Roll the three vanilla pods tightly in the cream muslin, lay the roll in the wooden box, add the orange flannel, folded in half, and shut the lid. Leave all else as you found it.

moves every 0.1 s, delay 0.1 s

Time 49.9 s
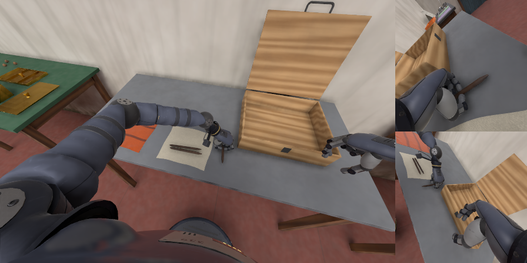C552 R605597298500600500465500594039t515520624i524574625m506574625r490540566l478539560e637564201 L535661347500600500401500514001t518466606i519443608m506457571r490460563l479460556e444579329 E515552

Lt500495498m500500497r500500497l501499498
Lm500500497r500500497l500500498
L500496500
L500489500m500500497r500499497l500500498
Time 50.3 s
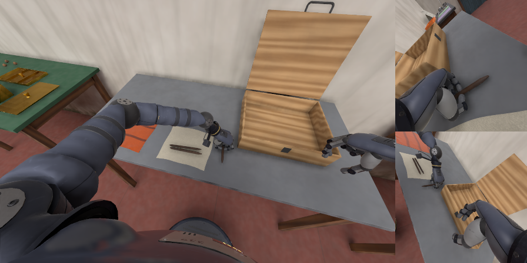C552 R605597298500600500465500594039t515520624i524574625m506574625r490540566l478539560e637564201 L535661347500600500401500514001t517466606i519444608m506457567r490460560l479460554e444579329 E515552

L498478500
L496466500e490477506
L491468500500494500500m500499498r499499499l500499499e486472506
L483481500500484500500
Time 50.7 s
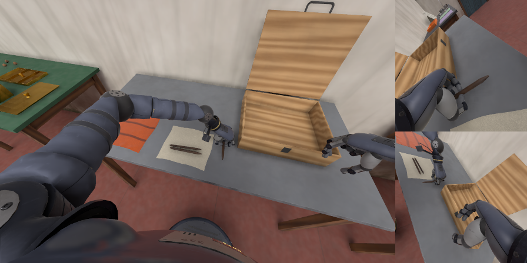C552 R605597298500600500465500594039t515520624i524574625m506574625r490540566l478539560e637564201 L534652347500600501401500514001t517466606i519444608m506457565r490459557l479460552e441573331 E515552

L476492500499477500500
L472497499499475500500m500499499r500498499l500499499e471489496
L471500498499475500500e466505491
L471501498499474500500
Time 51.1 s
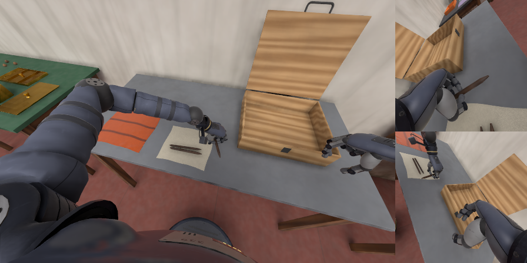C552 R605597298500600500465500594039t515520624i524574625m506574625r490540566l478539560e637564201 L523647346500600500402500479002t517466606i519444608m506455563r490458556l478458551e430563331 E515552

L471500500500474500500
L471500501500474500500
L471501500500474500500
L471501500500474500500
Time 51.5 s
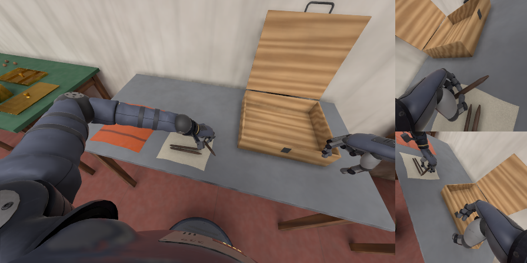C552 R605597298500600500465500594039t515520624i524574625m506574625r490540566l478539560e637564201 L510647346500600500418500442002t517466606i519444608m506455562r490457556l478458551e416570324 E515552

L471500500500474500500
L470500500500475501500e484505489
L470501499500475501500
L471501499500474501500
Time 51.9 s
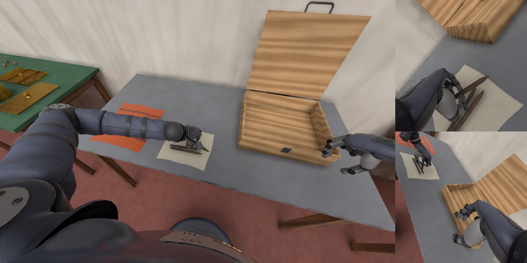C552 R605597298500600500465500594039t515520624i524574625m506574625r490540566l478539560e637564201 L498647346500600500443500418002t517466606i519444608m506455562r490457556l478458551e407575318 E515552

L475501499500477500500
L479501500500482500500
L487501500500488501500
L495501500
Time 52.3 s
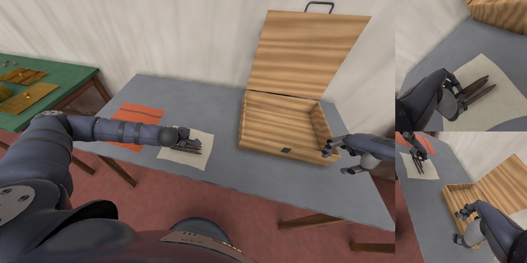C552 R605597298500600500465500594039t515520624i524574625m506574625r490540566l478539560e637564201 L486647346501600500476500403002t517466606i519444608m506455562r490457556l478458551e402577314 E515552

hold
L500500500
hold
L500505500
L500513500
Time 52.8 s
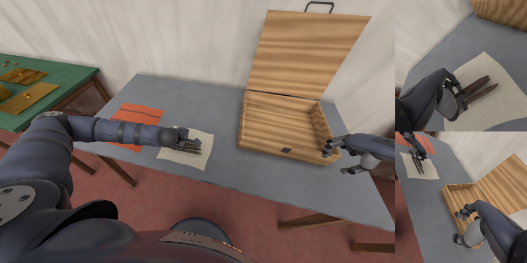C552 R605597298500600500465500594039t515520624i524574625m506574625r490540566l478539560e637564201 L486647346500600500478500402002t517466606i519444608m506455562r490457556l478458551e402578314 E515552

L500519499e504506500
L500520499
L501516500
L500512500
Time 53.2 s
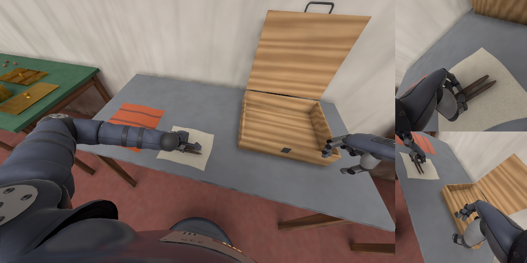C552 R605597298500600500465500594039t515520624i524574625m506574625r490540566l478539560e637564201 L486655346500600500478500402002t517466606i519444608m506455562r490457556l478458551e403581313 E515552

L500506500
hold
L500500500
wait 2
Lt500498499i500503499
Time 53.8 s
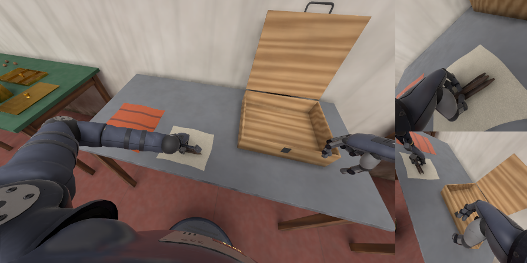C552 R605597298500600500465500594039t515520624i524574625m506574625r490540566l478539560e637564201 L486658346500600500478500402002t517466606i519444608m506455562r490457556l478458551e404583313 E515552

Lt500501500i500499500
Lt500502500i500498500
Lt500504501i500497499
Lt500504501i500497500
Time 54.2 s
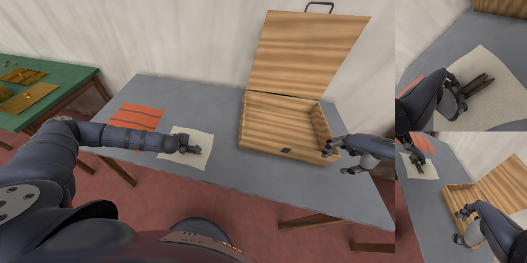C552 R605597298500600500465500594039t515520624i524574625m506574625r490540566l478539560e637564201 L486658346500600500478500402004t517468607i518442608m506455562r490457556l478458551e404583313 E515552

Lt500504500i499494500m500501503r500501502l500501502
Lt500500499i499495500m500502507r500501504l500501503
Lt500499499m500502508r500503505l501502506
L500497500m500501507r500501506l500501503
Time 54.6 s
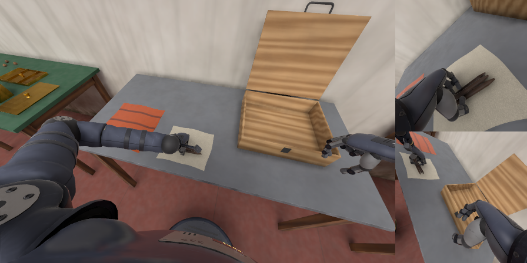C552 R605597298500600500465500594039t515520624i524574625m506574625r490540566l478539560e637564201 L486658346500600500478500402010t517471607i518436608m506457567r490458559l478459553e404582313 E515552

L500491500m500499505
L500484500r500499504l500500502
L500479499r500500502
L500478500m500500501r500500502
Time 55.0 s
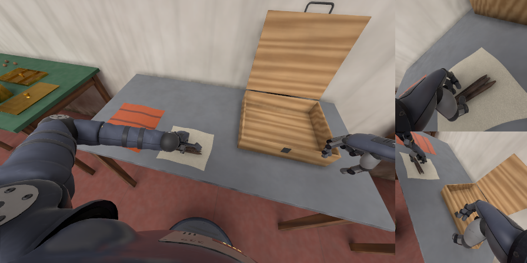C552 R605597298500600500465500594039t515520624i524574625m506574625r490540566l478539560e637564201 L486653346500600500478500402009t517470606i517435608m506456573r490459564l478460556e403581313 E515552

L500480500m500500501l500500502e497489503
L500486500
L500494500r500501501
Ll501501501
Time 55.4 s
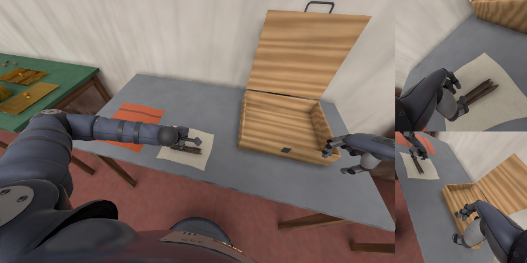C552 R605597298500600500465500594039t515520624i524574625m506574625r490540566l478539560e637564201 L486646346500600500478500402009t517470606i517435608m506456574r490459566l478460559e402577314 E515552

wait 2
Lt500501502i500499503m500500502
Lt501508510i500490512m499499513
Lt501521517i501475517m498484537
Lt499533515i504465512m499453547
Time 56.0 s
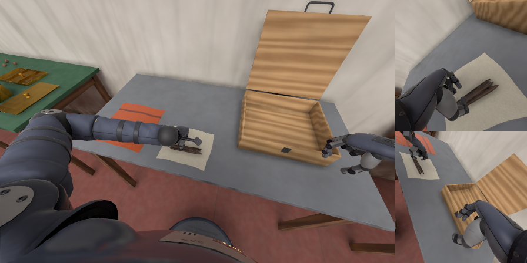C552 R605597298500600500465500594039t515520624i524574625m506574625r490540566l478539560e637564201 L486645346500600500478500402016t518474612i517429616m506457582r490460566l479461560e402576314 E515552

Lt498532508i504472505m501441537
Lt498522501i505486500m502459517
Lt498510498i503495499m502478501
Lt499504499i502497500m500491499
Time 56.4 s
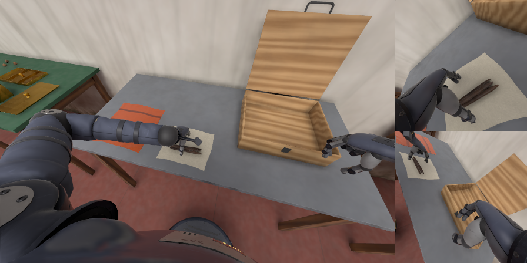C552 R605597298500600500465500594039t515520624i524574625m506574625r490540566l478539560e637564201 L486645346500600500478500402095t516509624i522396625m506401627r490460566l479461560e402576314 E515552

Lm500493499
hold
hold
Re499507502
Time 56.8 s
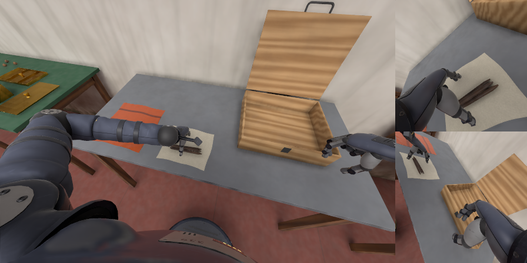C552 R605597298500600500465500594039t515520624i524574625m506574625r490540566l478539560e637564201 L486645346500600500478500402096t515512623i523395625m506394625r490460566l479461560e402576314 E515552

Re499511501
Re498514504
Re498515503
Re497516505 Lt500495501i501502501m500501500
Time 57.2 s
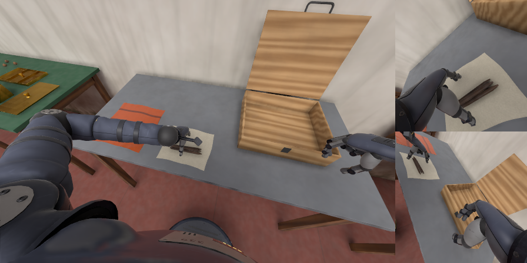C552 R605597298500600500465500594039t515520624i524574625m506574625r490540566l478539560e637568202 L486645346500600500478500402096t515512623i523395625m506394625r490460566l479461560e402577314 E515552

R491504502500498500500e499512507 L497500499500504500500t500486501i501511501m500510500
R477510506500495500500e503498512 L494500497500511499500t500485501i500512501m500512500
R467514508500493500500e505493516 L491499496500515499500t500487500i500511500m500511500
R463516509500492500500e502507522 L490499497500516500500t500488500i500509499m500512500
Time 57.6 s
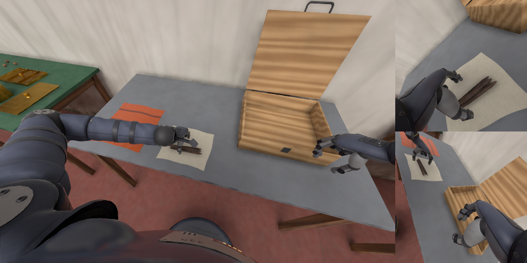C552 R598600300500600500461500592039t515520624i524574625m506574625r490540566l478539560e636572206 L484645345500600500468500405078t515498624i524406626m506404625r490460566l479461560e399575313 E515552

R460518510500491500500e496529530 L490499497500517500500t500487500i500510500m500512500
R454520512501489501500 L489499496500519500500t500487500i500511500m500512500
R449523513501488501500 L488499495500520500500t500495500i500512500m500512500
R448523514500488500500 L487499495500521499500t500497500i500505500m500505500
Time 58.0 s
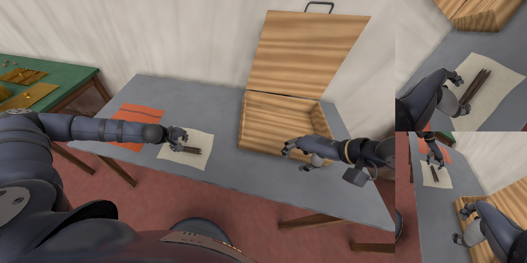C552 R582607304499600500449500586039t515520624i524574625m506574625r490540566l478539560e635582219 L480645343500600500446500416054t515486624i524417626m506416626r490460566l479461560e392570308 E515552

R447522513500488500500 L487500495500521499500t500498500i500505500m500505500
R448523513501488500500 L487500495500521500500m500504500
R449523513501488500500 L488499495500522500500t500499500m500502500
R449523513501488500500 L489499495500522500500t500494499i500504499m500504499r500499498l500500499
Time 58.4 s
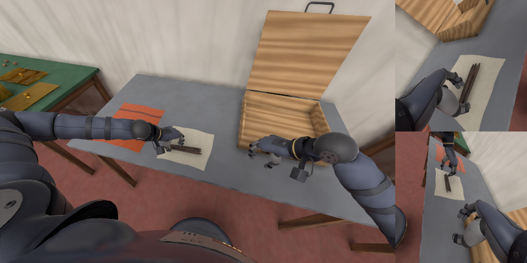C552 R556619310500600500432500573039t515520624i524574625m506574625r490540566l478539560e624599237 L474645341500600500419500441042t515482624i524425626m506425626r490460566l479461560e386564303 E515552

R448523513500488500500 L488499495500521500500t500498500i500502500m500502500r500500499l501500500
R448523513500489501500 L487499495500521500500t500499500i500499500m500501500l500500501
R448522513501489501500 L487499495499521500500t500502500i500498500m500499500r500500501l500500501
R449523513501488500500 L488499495499522500500i500499500
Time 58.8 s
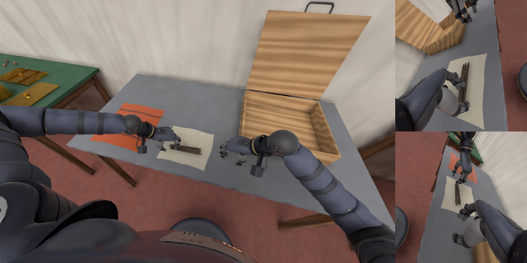C552 R533630316500600500420500560039t515520624i524574625m506574625r490540566l478539560e610609252 L468644338500600501405501470038t515480624i524426625m506427625r490460566l479461560e384558301 E515552

R449523513501488500500 L489499495500522500500
R449523513500489501500 L489500494500522500500e499500499
R452521512501489501500 L489499494500521499500
R463516509501491501500 L491499496500517499500
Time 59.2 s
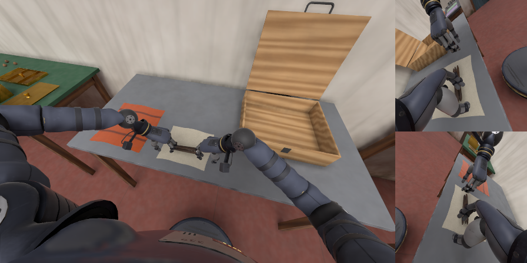C552 R509640322500600500410500544039t515520624i524574625m506574625r490540566l478539560e593614264 L463644336501600500400501503040t515481624i524426625m506426625r490460566l479461560e383558300 E515552

R476511506500495501500 L494500497500512500500
R489505503500498501500 L498499498
hold
R501500500 L500500500
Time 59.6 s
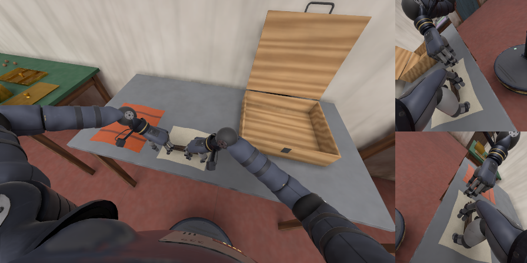C552 R500644324500600500407500537039t515520624i524574625m506574625r490540566l478539560e584615269 L461644335501600500401501517040t515481624i524426625m506426625r490460566l479461560e383558300 E515552

hold
R501503500 L500502500
R501512499 L501512500500501500500
R502520499 L502521500
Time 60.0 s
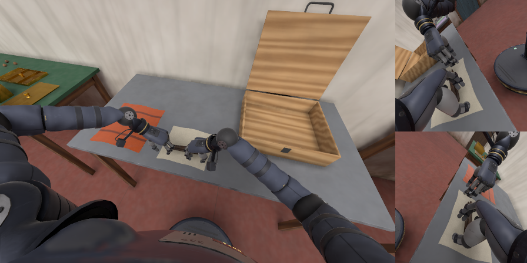C552 R500645324499600500407499537039t515520624i524574625m506574625r490540566l478539560e584615269 L461645335501600500401501517040t515481624i524426625m506426625r490460566l479461560e383559300 E515552

R502523500 L502523499
R501523500 L501522500
R500517499 L500517500
R499510499 L500510500
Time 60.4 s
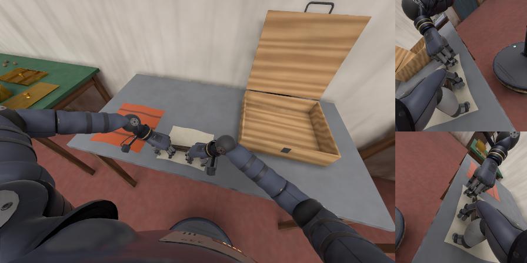C552 R501654324499600500407499537039t515520624i524574625m506574625r490540566l478539560e583618266 L461654335501600500402501518040t515481624i524426625m506426625r490460566l479461560e386563303 E515552

R500505500 L500504499
R500501500 L500501499
hold
hold
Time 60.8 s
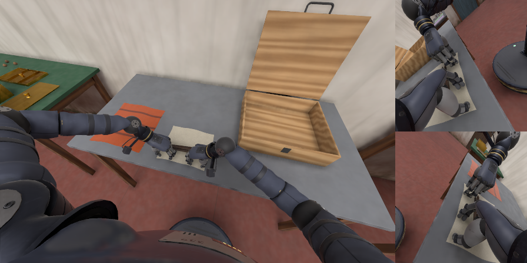C552 R501657324499600500407499537040t515520624i524574625m506574625r490540566l478539560e583618265 L461657335501600500402501518040t515481624i524426625m506426625r490460566l479461560e386564303 E515552

hold
R499501500t500505500i500495500m500495500 L501501500t500495500i500505500m500505500
hold
R499501500m500495500 L502501499i500505500
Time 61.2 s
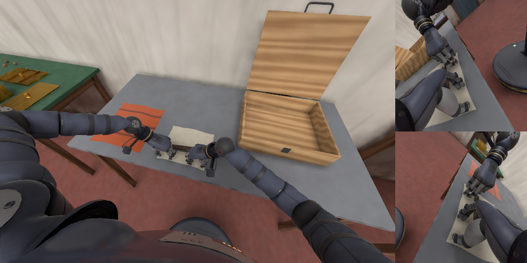C552 R500657324499600500407499537036t515521624i524572625m506572625r490540566l478539560e583618265 L462657335501600500402501518036t515479624i524428625m506428625r490460566l479461560e386564304 E515552

R498501501t500505500i500495500m500495500 Lt500497500i500505500m500505500e502498503
Rm500495500 L501501500t500497500i500505500
R499501501t500504500i500495500m500495500 L502501500i500505500m500505500
R499501500t500505500i500495500m500495500 Lt500496500i500505500m500505500
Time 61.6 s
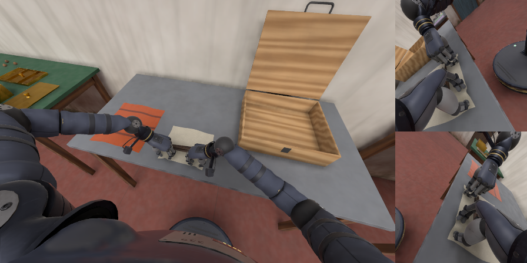C552 R500657324499600500407499537025t515526624i524566625m506566625r490540566l478539560e582618266 L462657335501600500402501518027t515476624i524433626m506433625r490460566l479461560e387563304 E515552

R498501500t500505500i500495500m500495500 L501501499t500496500i500505500m500505500
Rt500505500i500495500m500495500 L501501499t500496500i500506500m500505500
R499501501t500505500i500495500m500495500 L501501499t500496500i500506500m500505500
R499501501t500505500i500495500m500495500 L501501500t500496500i500506500m500505500
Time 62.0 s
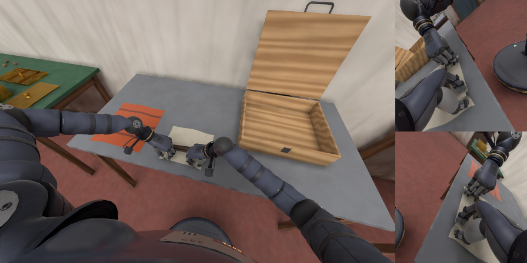C552 R499657324499600500407499537015t515530625i524560625m506560625r490540566l478539560e582618266 L463657335501600500402501518018t515472624i524439626m506439625r490460566l479461560e387563305 E515552

R498501501t500505500i500495500m500495500 L501501500t500496500i500506500m500505500
Rt500505500i500495500m500495500 L501501500t500496500i500506499m500505500
R498501501t500506500i500494500m500495500 L501502499t500496500i500507499m500505500
Rt500506500i500494500m500495500 Lt500495500i500506499m500505500
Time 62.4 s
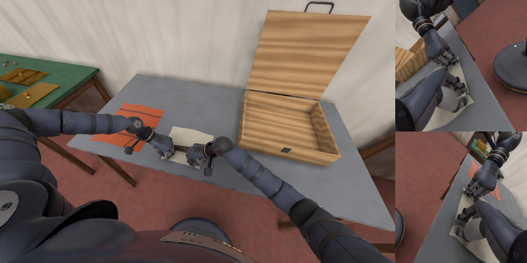C552 R499657325499600500407499537004t515536625i524555626m506554625r490540566l478539560e581618266 L464657335501600500402501518007t515468624i524446626m506445625r490460566l479461560e387563305 E515552

R499501501t500506500i500494499m500495500 L501500500t500495500i500505500m500505500
R499496501t500507499i499494498m500494499 L501496501t500494500i500504499m500505500
R500490502t500506499i499497499m500498499 L501490502t500494500i499504499m500505500
R501485505t501512496i498495498m499495497r500500499l501500499 L502485505t500493500
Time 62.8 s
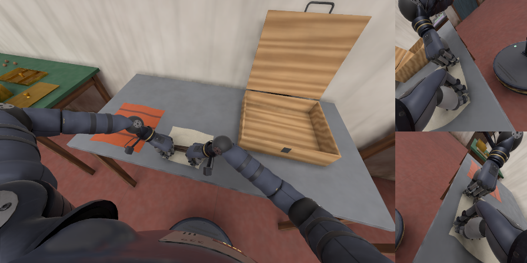C552 R498655325499600500407499537000t514538626i525550626m507551627r490540566l478539560e581618266 L464655335501600500402501518000t515465625i525451625m506450626r490460566l479461560e388563305 E515552

R502485507t502519493i497492497m499492495r500500497l501500497 L502485507t500492499m500503499
R502491505t502522491i497489496m499490494 L501491505i499501500m500504498
Rr500500497 Lt501486495i498505498m499507496r500500498l500500498
R501500500r500500497l501501498 Lt502480493i497508497m498510494r500500497l501500497
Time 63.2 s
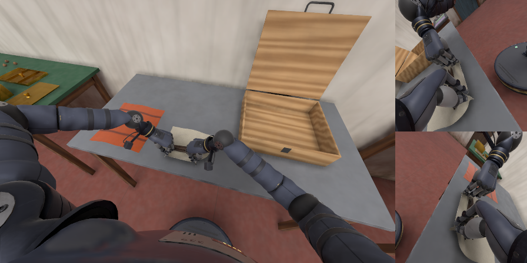C552 R499651327499600500407499537000t515540625i525549625m507551626r490540564l479539557e581616269 L465651337501600500402501518000t515463626i524451625m507451627r490460566l479461560e387561305 E515552

Rl501501498 Lt502477491i497509496m498511493
Ri496493497r500500497l501501498 Lr500500497l501499497
Rr500500497l500500498 Lr500500497
Rl500500498 Lt502479492l500500498
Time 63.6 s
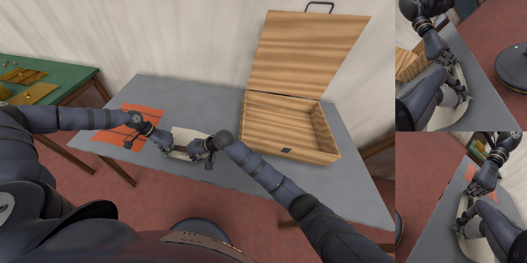C552 R499651327499600500407499537000t514540625i524547625m507551626r490540561l479540555e581616269 L465651337501600500402501518000t515462625i524451625m507451626r490460563l479460556e387561305 E515552

Rm498490495r500501497l500500498 Lm498511494r500500497l500500498
Rl500501498 Ll500500498
Lr500500497l500499498
Rr500501499l500501499 Lr500499497l500499498
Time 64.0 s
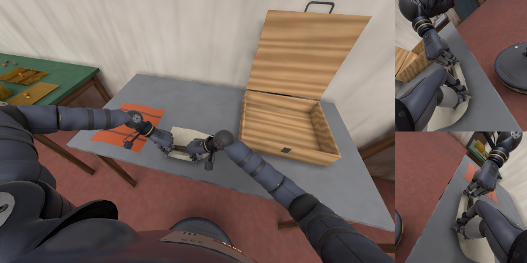C552 R499651327499600500407499537000t514540625i524547625m505551626r490541558l479541552e581616269 L465651337501600500402501518000t514461625i524452625m504451626r490460559l479460554e387561305 E515552

Rl500501499 Ll500499498
R500500501499500500500r500501499 L501499501499500501500l500499498
R502498508492500502500r499501499 L503497508492500503500r499499499
R505496517484500505500 L505496518484500505500
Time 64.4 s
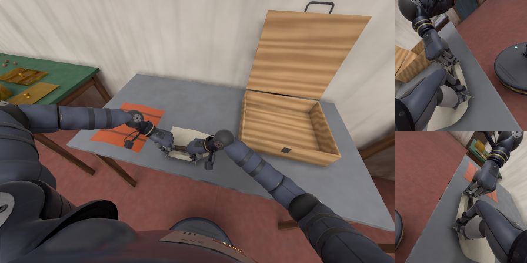C552 R499651328499600498407500537000t514540625i524547625m505551626r490542557l478542551e581616270 L465650337500600498402500518000t514461625i524452625m503451626r490459557l478459551e387561305 E515552

R509498529479501506500r499501499 L508498530479500506500r499498499e539504535
R511501537478500506500 L510501536477500507500e551511538
R510505534480500506500 L511505534480500506500e553517532
R508511526484500505500r500501500e474474528 L509512527484500505500
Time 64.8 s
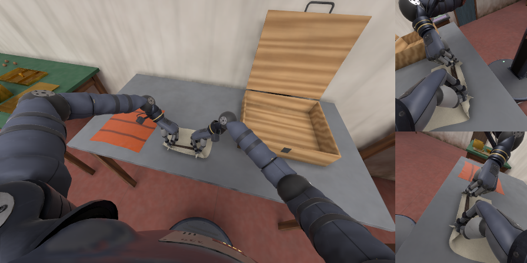C552 R502650339490594467407503537000t514540625i524547625m505551626r489543556l478542551e574609280 L468650349492594466402498518000t514461625i524452625m503451626r490457556l478458551e403564318 E515552

R506513519488500504500e476473525 L506513521488500504500
R505511517491501503500e473471523 L504511517491500504500
R504509511493501501500e476477517 L502510510494500503500
R503505505e488489508 L500507504
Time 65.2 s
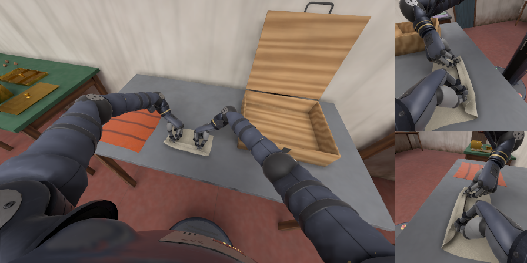C552 R504654347484586452407504536000t514541625i524547625m505550625r490543556l478542551e561597292 L471654357487586451402496519000t514461625i524452625m503452626r490457556l478458551e425574327 E515552

hold
L497504500500500501500
L498504500
R501503500500500500500
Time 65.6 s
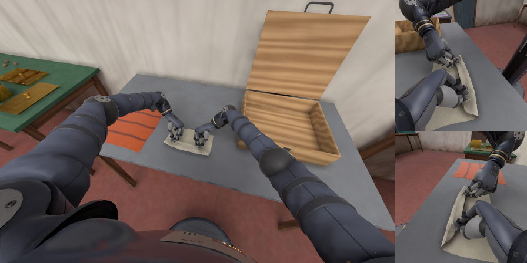C552 R504654348484585449407505537000t514541625i524547625m505550625r490543556l478542551e558593295 L471654358486585449402496519000t515461625i524451625m503452626r490457556l478458551e429575328 E515552

hold
hold
R502503499 L496504500e497505498
R504503499t502513495i499498499m501496497r500499501l501499501 L495504501t501487495i499504499m502504497r500500501l500500501e496506497
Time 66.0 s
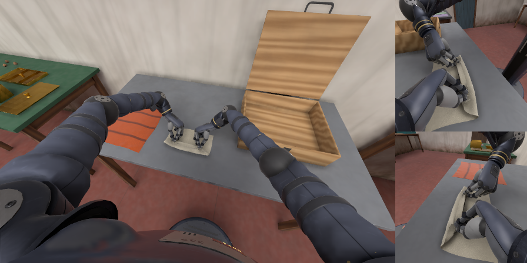C552 R505654348484585450407504536000t514541625i524547625m505550625r490543556l478542551e558593295 L471654358486585449402496519000t515461625i524451625m503452626r490457556l478458551e429575328 E515552

R504503499t501496499i501512502m501510500r500498503l501498503 L494504501t500503499i501487502m502490500r500501504l500501503e497505498
R504503499t501481500i502523502m501518500r501497507l501497506e506499500 L494504501t499517500i500480501m502478501r500502508l500501505e497504498
R504502499t501477500i501526501m500523500r500498508l501498507e507498500 L495503501t498521500i499478499m501478500r500501505l501502507
R504500500501500499500t500479500i499518497m500519500l500499505e508499500 L496500502502500500500t498523500i499485500m501481500
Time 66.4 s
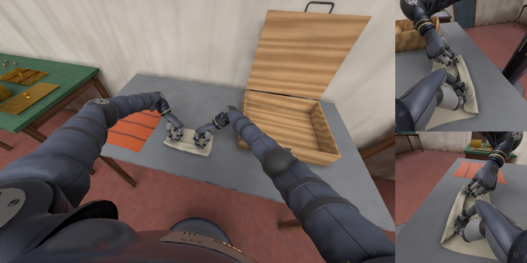C552 R506655348484585449407505536013t515532624i525559627m506562625r490540561l479539555e560593294 L470655358486585448402495519014t516468625i525438626m505439626r490459561l478459555e429578327 E515552

R504494503506500498500t500491500i498518496r500501503e520502497 L497493505507500498500t500511499i499487498m501486498r500500502l501501503
R505486507512500497500t500498500i498512496m500503500r500500502l500500501e530503495 L499487510512500497500t500503500i499491499m501490499
R507484513516500496500i499504499m500499500 L502484516517500495500t500498500i499496499m500498500r500500502l500500501
R508486520519501495500i501497502 L505485522519500494500i500501500m500503501r500500502
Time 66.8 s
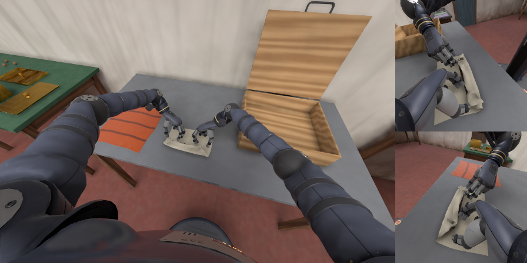C552 R508651351488591461407503537045t515518624i523580623m506576625r490540566l479539559e568594293 L470651362489591460402496519046t515483624i523423625m507421624r490459564l479461559e423574326 E515552

R510489528521501494500i501494503 L508489530521500494500t500498500i500503501
R511492532522500493500 L510492534522500494500
R509495528518500494500 L508494529519500494500i500502500r500501501
R506496520513500496500 L505496521514499495500
